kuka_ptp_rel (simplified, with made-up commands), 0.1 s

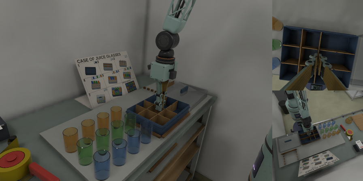R joints -6 34 129 -1 17 7, 606 60 919, 0 0 -100, 0 -100 0, 1. Torso joints 151. Camera 202 780 1363, 57 -72 -40, -77 -64 5

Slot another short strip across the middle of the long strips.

PTP_REL {A1 0.00, A2 -0.17, A3 0.04, A4 0.00, A5 0.13, A6 0.00}
GRIP(0.0)
